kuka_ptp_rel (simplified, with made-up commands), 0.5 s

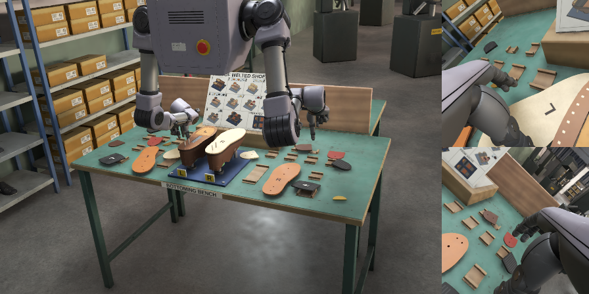R joints -38 15 135 10 -50 0, 306 -290 220, 16 0 -99, 97 18 16, 83, tips 15 -2 125, 25 96 126, 5 96 125, -11 40 66, -27 38 59. L joints -12 6 88 -24 -51 70, 394 372 66, 10 -11 -99, -60 -80 2, 96, tips 15 11 123, 26 -103 125, 5 -105 125, -11 -40 66, -27 -38 59. Torso joints 663. Base. Camera -1195 -690 837, 80 44 -40, 45 -89 -7

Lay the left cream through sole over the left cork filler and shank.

R: GRIP(83.2)
L: PTP_REL {A1 -0.15, A2 -0.07, A3 0.14, A4 -0.09, A5 0.01, A6 0.03}
L: GRIP(73.2)
L: SET_middle({middle_x 0.0, middle_y 58.7, middle_z -35.8})
